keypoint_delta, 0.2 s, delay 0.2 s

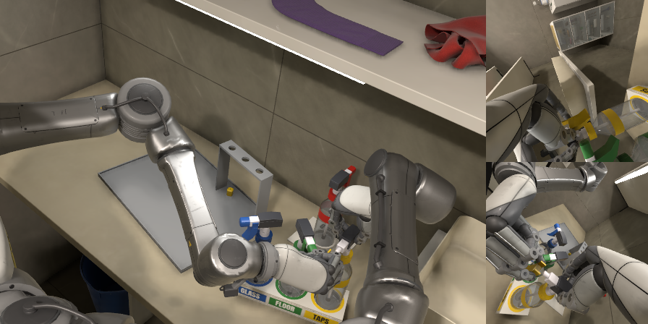R 287 720 691, 17 97 19, -75 1 66, 17, tips 15 32 134, 26 64 136, 7 65 135, -11 47 60. L 243 736 634, 61 30 73, -78 3 63, 7, tips 16 -35 134, 18 -67 135, 7 -49 68, -11 -47 60. Base. Camera 976, 6 63 78, 99 -10 0

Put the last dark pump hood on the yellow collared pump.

R500500500489500510512500490t509531488i497484494m499484492r500499500 L503500500504500497493500506t505470488i504529487m500500500r500501500 B500500500
